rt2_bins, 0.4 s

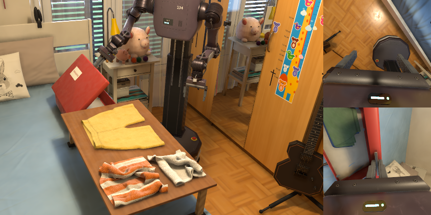R 311 -439 908, 53 -48 -70, 52 -47 71, 7. L 304 220 826, 0 0 -100, 0 -100 0, 110. Base. Camera 2079 561 1751, -83 -25 -49, -33 94 6

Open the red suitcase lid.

0 136 120 137 136 138 127 242 127 128 128 128 128 128 0 128 128 128
